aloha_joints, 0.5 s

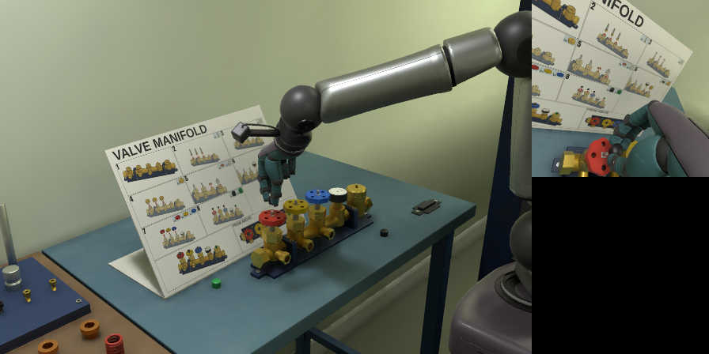R joints -43 15 -5 93 -37 60 80, 501 227 161, 0 0 -100, 90 -44 0, 10, tips 16 34 124, 24 59 126, 6 60 125, -10 42 56, -22 42 51. Torso joints 604. Base. Camera -217 966 632, 65 -65 -38, -71 -70 -1
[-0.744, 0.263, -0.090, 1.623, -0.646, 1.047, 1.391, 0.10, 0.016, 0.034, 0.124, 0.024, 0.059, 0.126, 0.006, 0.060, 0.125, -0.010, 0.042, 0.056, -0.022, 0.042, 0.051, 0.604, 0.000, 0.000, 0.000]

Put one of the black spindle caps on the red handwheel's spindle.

[-0.742, 0.271, -0.092, 1.642, -0.655, 1.012, 1.406, 0.00, 0.016, 0.046, 0.121, 0.022, 0.052, 0.124, 0.006, 0.054, 0.123, -0.010, 0.043, 0.056, -0.021, 0.042, 0.051, 0.604, 0.000, 0.000, 0.000]
